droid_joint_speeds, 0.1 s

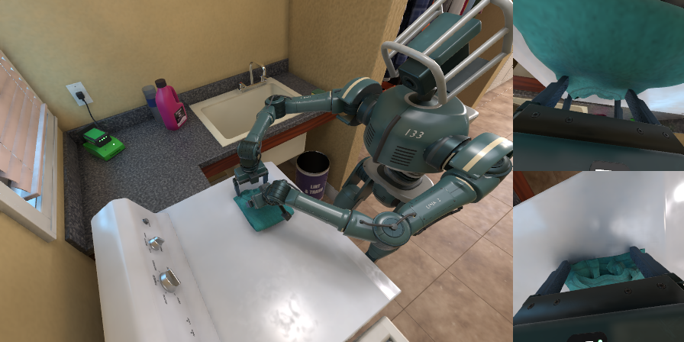R joints 80 42 -81 86 -100 94 138, 525 -239 953, 1 -4 -100, -100 8 -1, 109. L joints 76 0 -78 61 -88 63 142, 522 -162 964, 0 -60 -80, 100 -4 3, 104. Torso joints 414. Base. Camera 761 340 1686, -29 -64 -71, -87 48 -8

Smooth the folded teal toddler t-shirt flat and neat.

[0.00, 0.01, 0.00, 0.00, 0.00, 0.00, 0.00, 0.01, 0.01, -0.05, 0.00, -0.07, 0.01, 0.00, -0.02, 0.06, 0.000, 0.000, 0.000, 0.00]
